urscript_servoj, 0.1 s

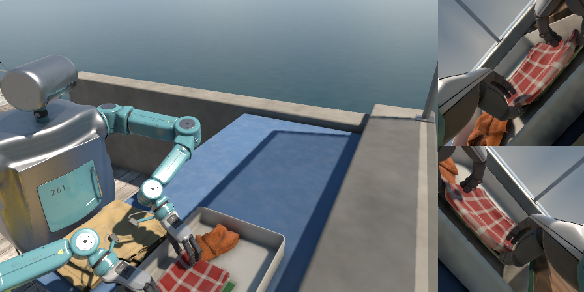R joints 79 38 -86 109 23 -66 70, 585 -107 41, 24 1 -97, 95 22 24, 31, tips 15 24 124, 21 70 125, 4 70 125. L joints 95 27 -106 108 26 -73 94, 573 69 41, 24 2 -97, -97 9 -24, 32, tips 15 -23 124, 21 -70 125, 4 -71 125. Torso joints 228. Base. Camera 1040 -424 752, -51 73 -46, 83 56 -3
servoj([1.3805, 0.6556, -1.4934, 1.9053, 0.3939, -1.1486, 1.2170]) # right
rq_move(172) # right
set_thumb([0.015, 0.024, 0.124]) # right
set_index([0.021, 0.070, 0.125]) # right
set_middle([0.004, 0.070, 0.125]) # right
servoj([1.6652, 0.4678, -1.8526, 1.8894, 0.4455, -1.2700, 1.6420]) # left
rq_move(170) # left
set_thumb([0.015, -0.023, 0.124]) # left
set_index([0.021, -0.070, 0.125]) # left
set_middle([0.004, -0.071, 0.125]) # left
set_torso([0.228])
set_base([0.000, 0.000, 0.0000])

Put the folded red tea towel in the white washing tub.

servoj([1.3902, 0.6513, -1.4902, 1.8916, 0.4381, -1.1481, 1.1989]) # right
rq_move(173) # right
servoj([1.6747, 0.4656, -1.8493, 1.8760, 0.4906, -1.2556, 1.6230]) # left
set_thumb([0.015, -0.022, 0.125]) # left
set_base([0.000, 0.000, 0.0001])
